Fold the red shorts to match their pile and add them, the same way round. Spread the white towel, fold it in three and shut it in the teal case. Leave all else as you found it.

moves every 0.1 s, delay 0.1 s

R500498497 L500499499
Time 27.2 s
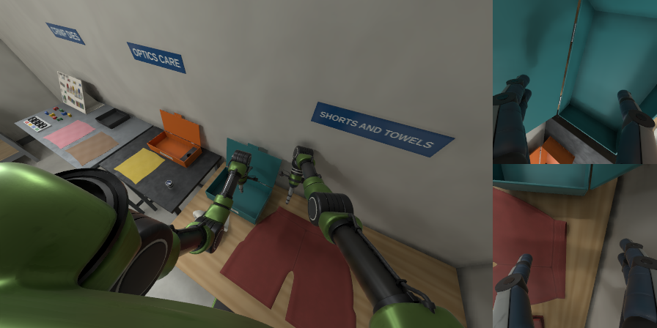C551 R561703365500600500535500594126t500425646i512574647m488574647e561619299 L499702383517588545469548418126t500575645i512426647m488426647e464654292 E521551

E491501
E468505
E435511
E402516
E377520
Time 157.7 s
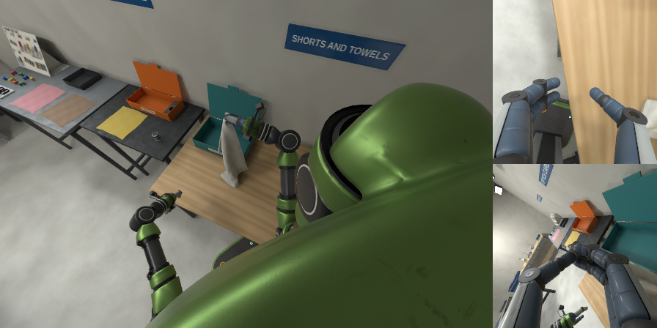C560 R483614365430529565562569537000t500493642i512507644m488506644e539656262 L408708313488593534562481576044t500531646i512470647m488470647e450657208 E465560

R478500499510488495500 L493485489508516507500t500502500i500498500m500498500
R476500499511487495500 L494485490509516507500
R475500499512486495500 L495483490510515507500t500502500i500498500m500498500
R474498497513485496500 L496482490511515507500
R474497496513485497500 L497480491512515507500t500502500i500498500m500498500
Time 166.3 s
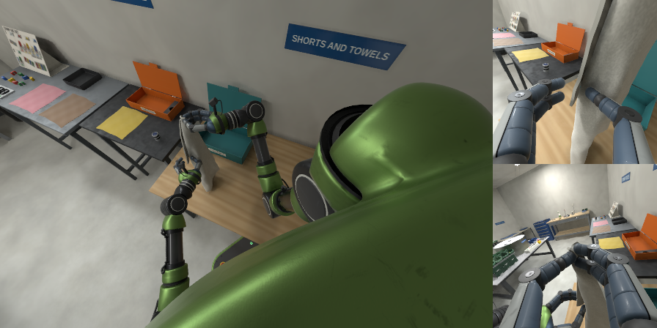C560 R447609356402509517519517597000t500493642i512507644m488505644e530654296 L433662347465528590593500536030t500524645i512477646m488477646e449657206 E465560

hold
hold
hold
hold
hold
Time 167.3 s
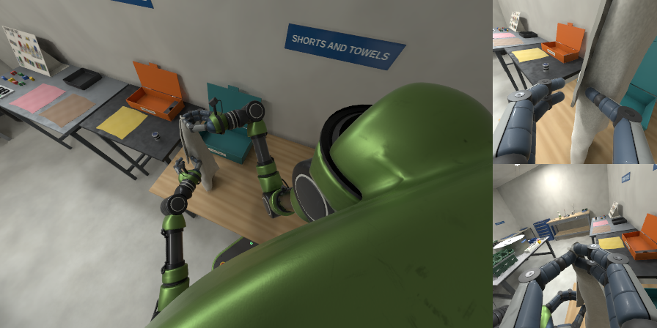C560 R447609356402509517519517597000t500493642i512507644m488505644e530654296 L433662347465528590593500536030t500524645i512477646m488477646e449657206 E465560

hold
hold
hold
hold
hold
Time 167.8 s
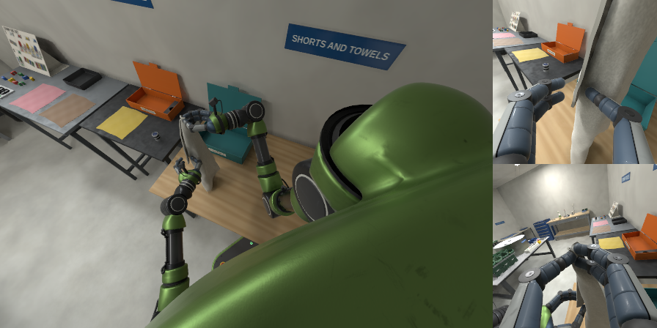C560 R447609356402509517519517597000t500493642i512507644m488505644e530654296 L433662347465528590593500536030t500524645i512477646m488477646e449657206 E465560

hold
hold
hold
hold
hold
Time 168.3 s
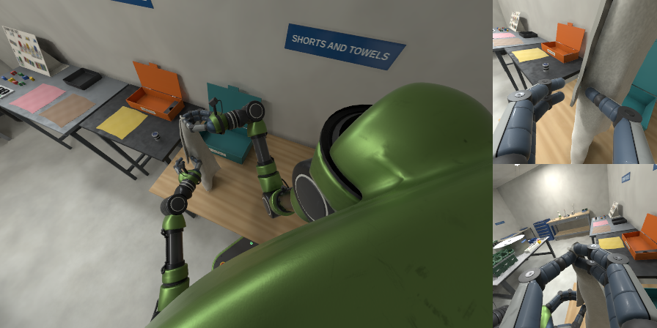C560 R447609356402509517519517597000t500493642i512507644m488505644e530654296 L433662347465528590593500536030t500524645i512477646m488477646e449657206 E465560

hold
hold
hold
hold
hold
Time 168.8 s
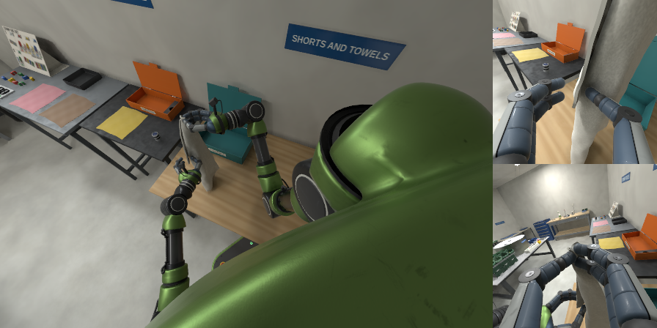C560 R447609356402509517519517597000t500493642i512507644m488505644e530654296 L433662347465528590593500536030t500524645i512477646m488477646e449657206 E465560

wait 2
L500500501t500498500i500501500m500501500
L500501504t500493498i500505499m500504499
L499501506t500498500i500501500m500501500
L499501507t500489496i500508498m500508498
Lt500500501i500501501m500502501
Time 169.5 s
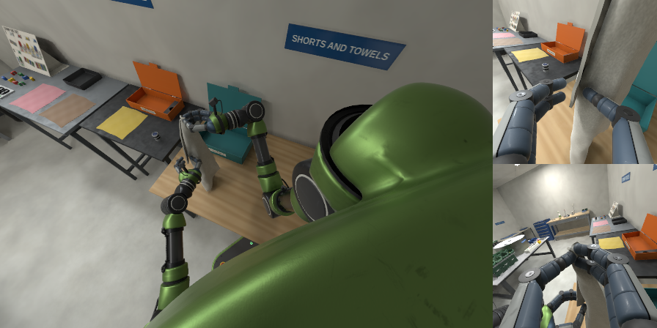C560 R447609356402509517519517597000t500493642i512507644m488505644e530654296 L433662348465528590593500536023t500520645i512480646m488479646e449657207 E465560

Lt500495498i500504499m500504499
Lt500504502i500498501m500498501
Lt500501502i500501501m500501501
Lt500497499i500504499m500504499
L501499499t500486494i500511496m500511496
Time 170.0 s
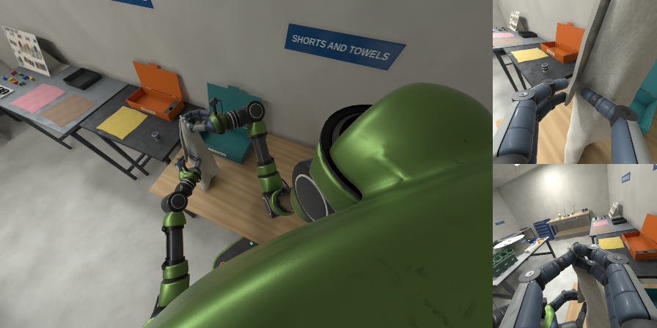C560 R447609356402509517519517597000t500493642i512507644m488505644e530654296 L432663349465528590593500536019t500518645i512482646m488482646e448657208 E465560

Lt500482492i500514495m500514495
Lt500486494i500512496m500512496
L501499499t500489495i500510496m500510496
Lt500487494i500512496m500512496
L501500499t500483491i500515494m500514494
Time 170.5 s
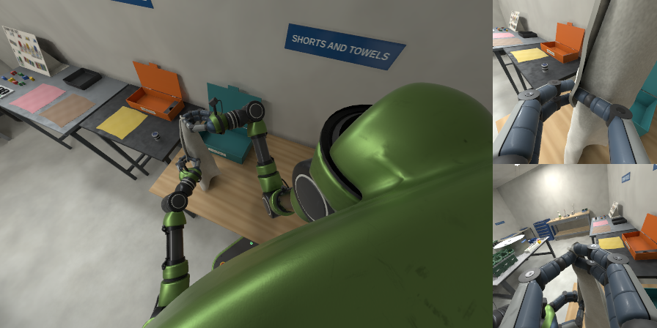C560 R447609356402509517519517597000t500493642i512507644m488505644e530654296 L433663349465528590593500536000t500506640i512492643m488492643e448657208 E465560

Lt500482490i500515493m500515493
L501500499t500481490i500516493m500515493
Lm500515493
hold
Lt500481489i500517492m500516492
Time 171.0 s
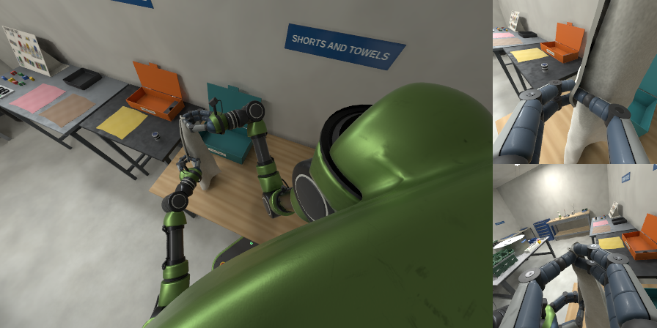C560 R447609356402509517519517597000t500493642i512507644m488505644e530654296 L433663350465528590593500536000t500505641i512492644m488493644e448657208 E465560

hold
L500499499
hold
hold
hold
hold
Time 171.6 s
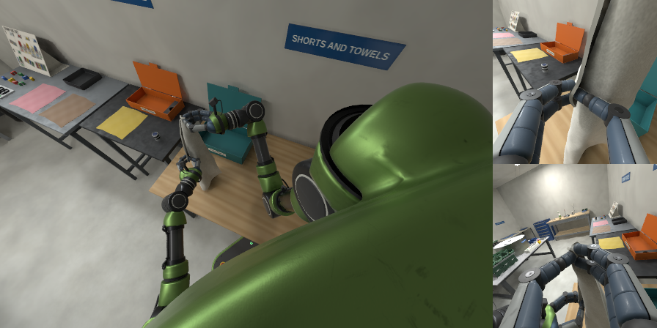C560 R447609356402509517519517597000t500493642i512507644m488505644e530654296 L433663350465528590593500536000t500505641i512492644m488494644e448657208 E465560

L497497495500500502500
L494495492500501505500
R500498499 L490493487499502508500
L487491485498502510500
R500497499 L484488482498503511500
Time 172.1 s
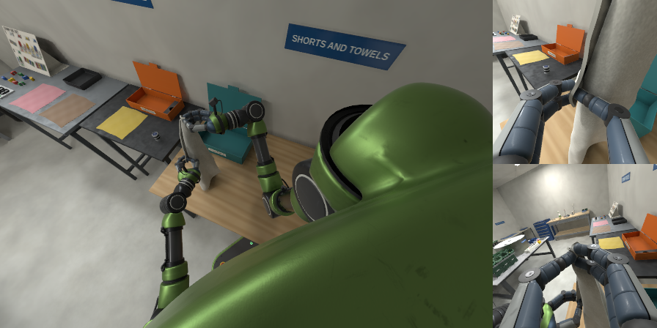C560 R447609356402509517519518597000t500493642i512507644m488505644e530654296 L431662348465526590593504535000t500505641i512492644m488494644e449657207 E465560

L482486481498503513500
R500497499 L480483479497504515500
R500497499 L478480479497504517500
R500497499 L478478479497504518500
R499497499 L478477480497503518500
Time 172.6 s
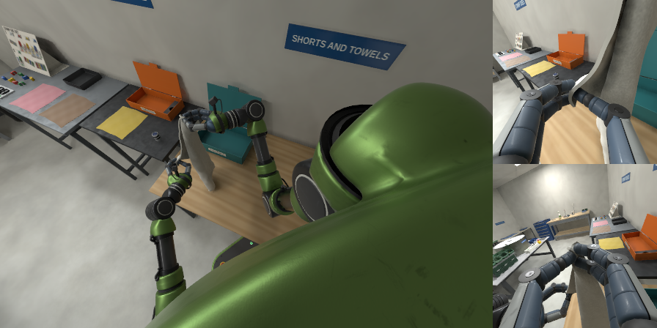C560 R447608356402509517519517597000t500493642i512507644m488505644e530654296 L424656341465523591593523530000t500505641i512492644m488494644e450657203 E465560

R499497499 L479474481497502518500
R500497499 L479472483497502518500
R500497499 L479469484497501519500
R500497499 L479467485497501519500
R500497500 L481465486497501519500
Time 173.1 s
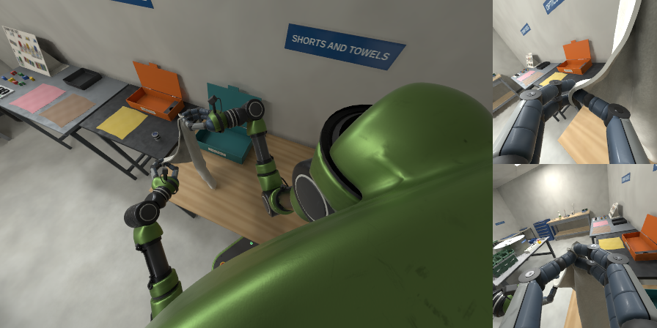C560 R447607356402509517519518597000t500493642i512507644m488505644e530654297 L416647334464518591586544526000t500505641i512492644m488494643e451657203 E465560

R500497500 L482465487497501519500
R500497500 L484464489497501519500
R500497499 L486464490496500519500
R500497499 L488464491496499518500
R500497499 L490464492495499518500
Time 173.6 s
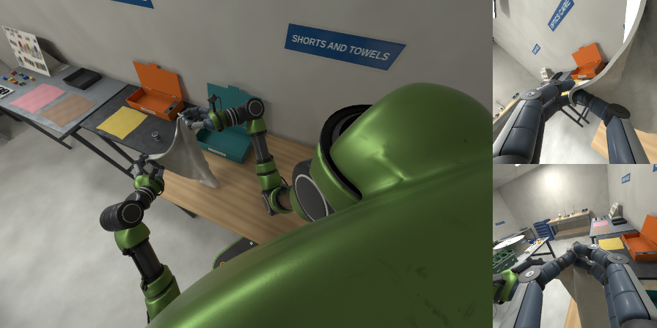C560 R447606357402509517519518597000t500493642i512507644m488505644e530654298 L408631329461511591570569521000t500505641i512492644m488494643e450657207 E465560

R500497499 L491463493495498518500
R500497499 L492463494495498518500
R500497499 L493465495495498517500
R500497499 L495467496496498516500
L496471497496498514500
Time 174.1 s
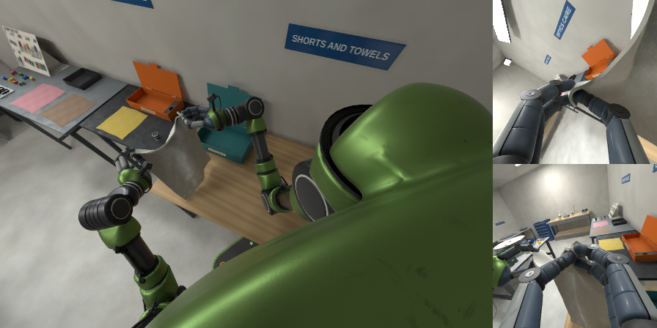C560 R446605357402509517519517597000t500493642i512507644m488505644e529654298 L404617327457507590550585517000t500505641i512492644m488494643e445657216 E465560

R500498499 L498474498497499512500
R500498499 L498478498497499510500
L499481498498499509500
hold
hold
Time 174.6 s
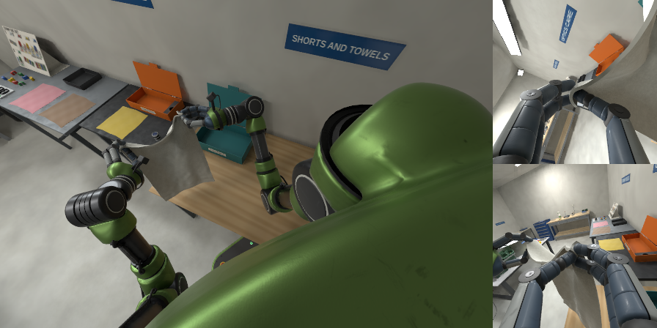C560 R446605357402509517519517597000t500493642i512507644m488505644e529653299 L402607326455504589534593513000t500505641i512492644m488495643e442656225 E465560

hold
L500498499
hold
hold
hold
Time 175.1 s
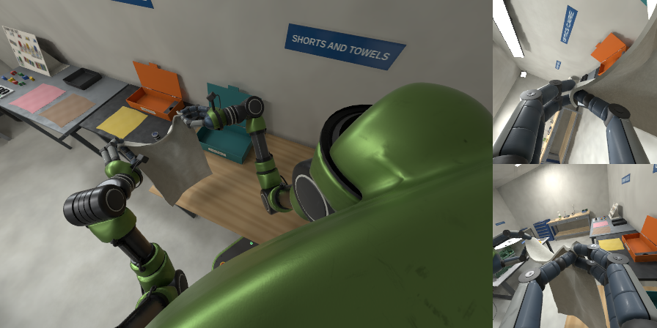C560 R446605357402509517519517597000t500493642i512507644m488505644e529653299 L402605326454503589532594513000t500505641i512492644m488495643e442656226 E465560

hold
L501499498
hold
hold
hold
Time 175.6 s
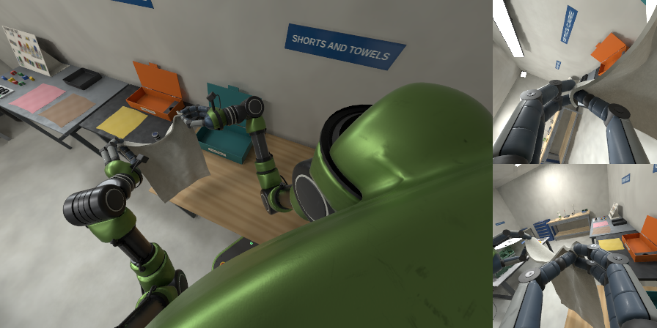C560 R446605357402509517519517597000t500493642i512507644m488505644e529653299 L402605326454503589532594513000t500505641i512492644m488495643e442656226 E465560

hold
hold
hold
hold
hold
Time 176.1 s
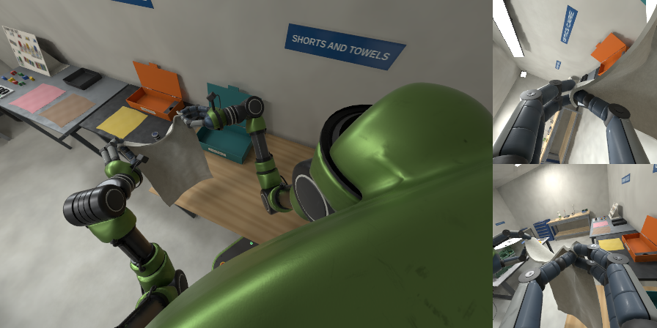C560 R446605357402509517519517597000t500493642i512507644m488505644e529653299 L402605326454503589532594513000t500505641i512492644m488495643e442656226 E465560

hold
hold
hold
hold
hold
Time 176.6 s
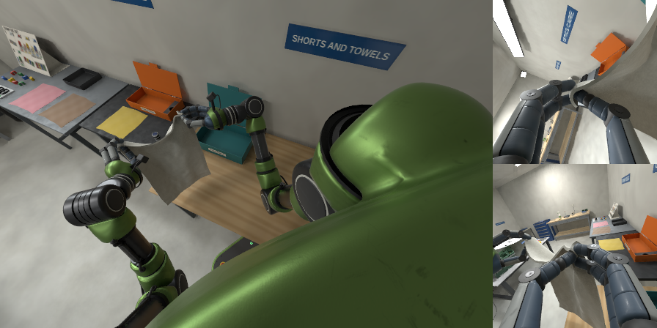C560 R446605357402509517519517597000t500493642i512507644m488505644e529653299 L402605326454503589532594513000t500505641i512492644m488495643e442656226 E465560

hold
hold
hold
hold
hold
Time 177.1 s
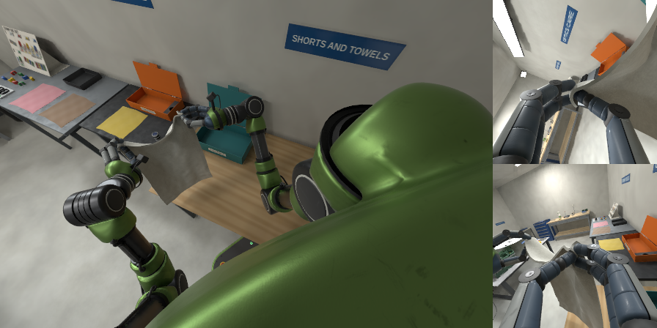C560 R446605357402509517519517597000t500493642i512507644m488505644e529653299 L402605326454503589532594513000t500505641i512492644m488495643e442656226 E465560

hold
hold
hold
hold
hold
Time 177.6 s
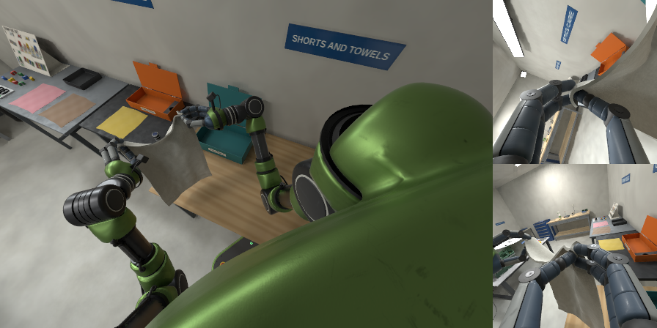C560 R446605357402509517519517597000t500493642i512507644m488505644e529653299 L402605326454503589532594513000t500505641i512492644m488495643e442656226 E465560

hold
B500500498
B500501491
B500503481
B500505472
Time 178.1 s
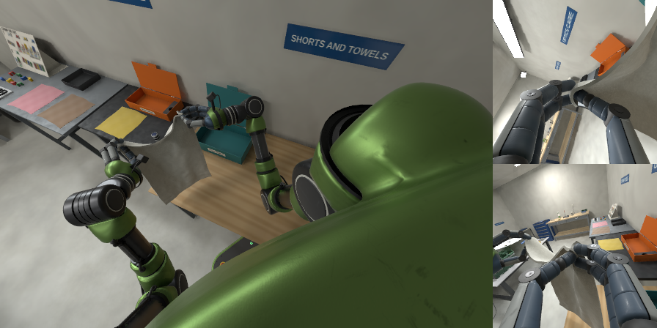C560 R446605357402509517519517597000t500493642i512507644m488505644e530653299 L402605326454503589532594513000t500505641i512492644m488495643e442656226 E465560

B500506463
B500507455
B500508447
B501509440
B501510434
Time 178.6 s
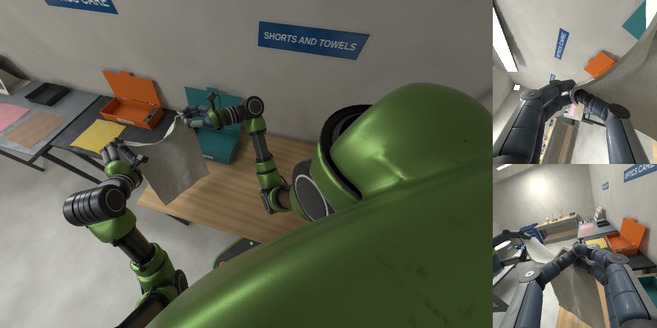C560 R446605357402509517519517597000t500494642i512507644m488505644e529653299 L402605326454503589532594513000t500505641i512493644m488495643e442656226 E465560

B500511430
B500511426
B501512422
B501512420
B501512419
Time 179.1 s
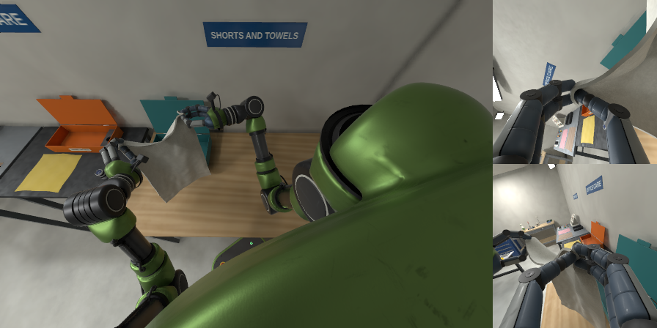C560 R446605357402509517518517597000t500494642i512507644m488505644e531653298 L402605326454503589532594513000t500505641i512493644m488494643e441656228 E465560

Ri500483491 B501512420
B501512421
Li500517492 B501512424
B500511427
B500510432
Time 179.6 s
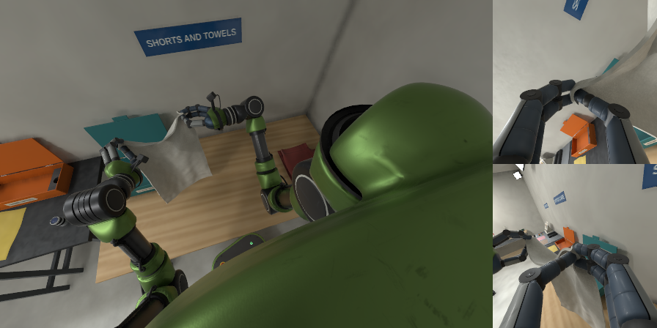C560 R446605357402509517518517597000t500494642i512507644m488505644e529653299 L402605326454503589532594513000t500505641i512493644m488494643e442656226 E465560

B501509438
B501509445
B500508452
B500506459
B500505468
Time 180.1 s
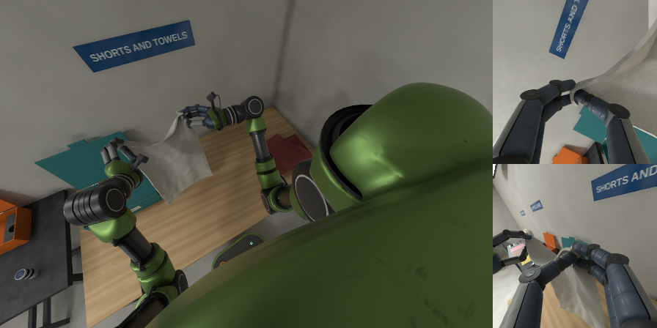C560 R446605357402509517518518597000t500494641i512507644m488505644e529653299 L402605326454503589532594513000t500505641i512493644m488494643e442656226 E465560

B500503477
B500502487
hold
hold
B500500500
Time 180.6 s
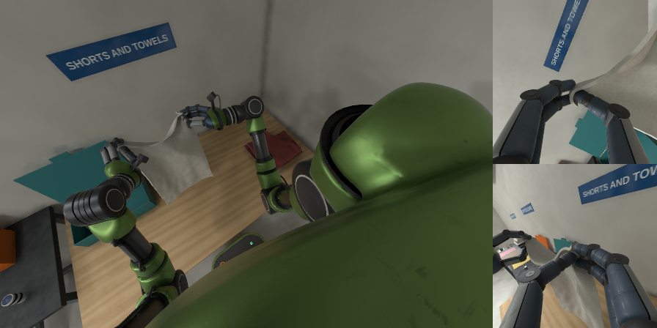C560 R446605357402509517518517597000t500494641i512507644m488505644e529653299 L402605326454503589532594513000t500505641i512493644m488494643e442656226 E465560

E505500
E526499
E557497
E588495
E606494
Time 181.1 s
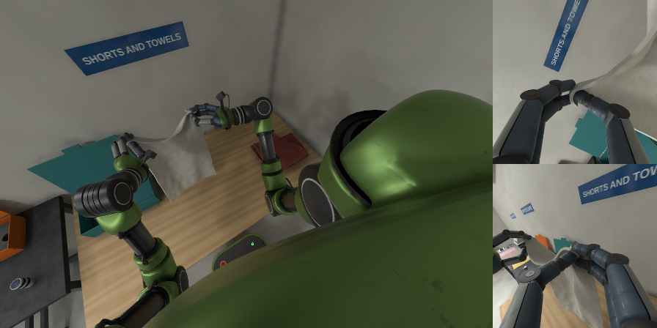C560 R458605362404509526528517595000t500494641i512507644m488505644e535653296 L412605335463503593533594510000t500505641i512493644m488494643e441656231 E471560

E604494
E583495
E550497
hold
hold
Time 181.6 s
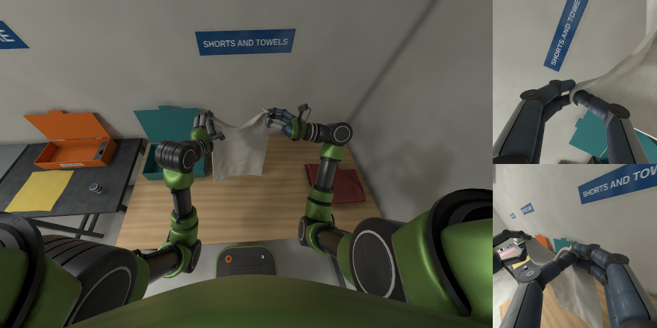C559 R523605366427509568569517571000t500494641i512507644m488505644e561654272 L470606364511503599534594493000t500505641i512493644m488494643e448656259 E498558

hold
hold
hold
hold
hold
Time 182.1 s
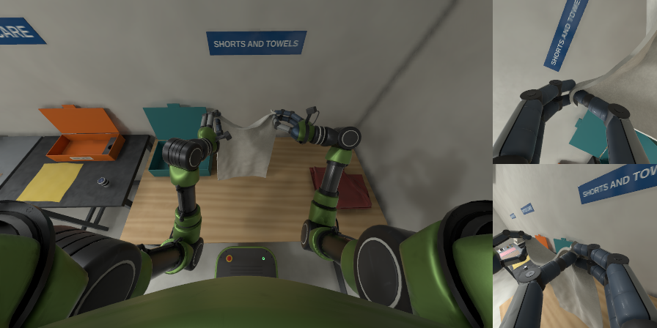C558 R527605365429509570571517569000t500494641i512507644m488505644e562654270 L473606365513503599534594492000t500505641i512493644m488494643e448656260 E500558

hold
hold
hold
hold
hold
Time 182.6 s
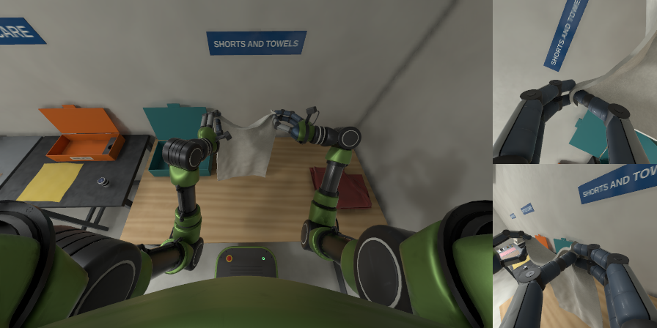C558 R527605365429509570571517569000t500494641i512507644m488505644e562654270 L473606365513503599534594492000t500505641i512493644m488494643e448656260 E500558

hold
hold
hold
hold
hold
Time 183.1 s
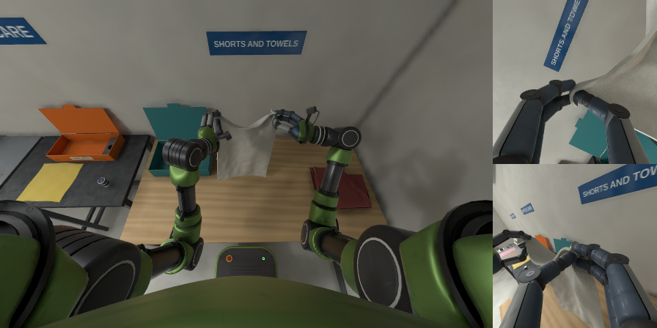C558 R527605365429509570571517569000t500494641i512507644m488505644e562654270 L473606365513503599534594492000t500505641i512493644m488494643e448656260 E500558

hold
hold
hold
hold
hold
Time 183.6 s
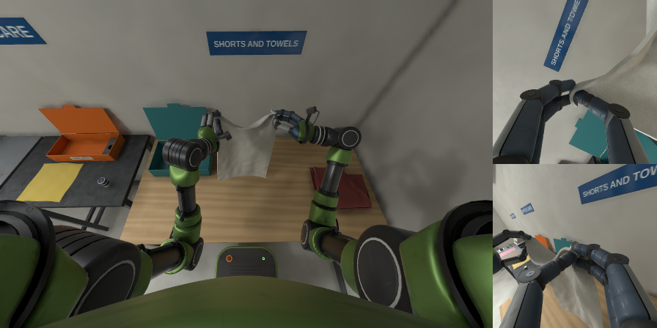C558 R527605365429509570571517569000t500494641i512507644m488505644e562654270 L473606365513503599534594492000t500505641i512493644m488494643e448656260 E500558

hold
R499499506 L499499506
R498499514 L498499513
R497499522 L496499521
R497499527 L496499526
